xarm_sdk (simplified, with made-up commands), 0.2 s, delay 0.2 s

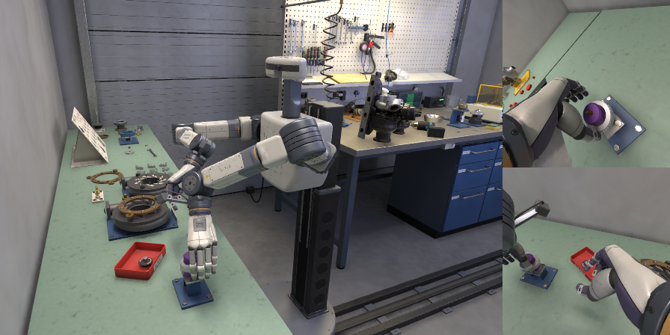R 527 128 997, 3 55 -84, 100 -5 0, 17, tips 15 24 124, 15 70 125, 6 44 74, -10 40 66, -21 39 60. L 551 356 922, 0 0 -100, -27 -96 0, 78, tips 13 4 124, 21 -89 126, 4 -88 125, -12 -89 122, -28 -91 109. Base. Camera 767 1129 1503, -41 -84 -35, -90 43 2
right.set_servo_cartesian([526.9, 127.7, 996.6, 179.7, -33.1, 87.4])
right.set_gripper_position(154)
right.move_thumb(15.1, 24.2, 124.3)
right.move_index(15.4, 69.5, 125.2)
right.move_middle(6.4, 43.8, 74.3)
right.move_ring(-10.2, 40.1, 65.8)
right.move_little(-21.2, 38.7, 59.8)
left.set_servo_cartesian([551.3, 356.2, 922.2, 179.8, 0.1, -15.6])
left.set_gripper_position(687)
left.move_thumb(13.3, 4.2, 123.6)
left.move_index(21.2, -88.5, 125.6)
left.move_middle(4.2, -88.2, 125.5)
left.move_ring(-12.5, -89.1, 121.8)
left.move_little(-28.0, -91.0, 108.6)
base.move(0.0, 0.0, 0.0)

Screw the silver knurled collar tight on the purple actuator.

right.set_servo_cartesian([527.5, 129.6, 995.7, 179.8, -33.0, 87.4])
right.set_gripper_position(156)
right.move_thumb(15.2, 23.8, 124.3)
right.move_index(15.2, 69.2, 125.1)
right.move_middle(6.4, 44.1, 74.0)
right.move_ring(-10.3, 40.1, 65.6)
right.move_little(-20.8, 38.6, 59.9)
left.set_servo_cartesian([562.1, 392.4, 921.1, 179.8, 0.0, -20.1])
left.set_gripper_position(524)
left.move_thumb(16.8, -14.5, 124.4)
left.move_index(21.3, -88.5, 125.6)
left.move_middle(4.1, -88.0, 125.5)
left.move_ring(-12.5, -88.9, 121.8)
left.move_little(-28.0, -91.0, 109.1)
base.move(0.2, 0.0, 0.0)
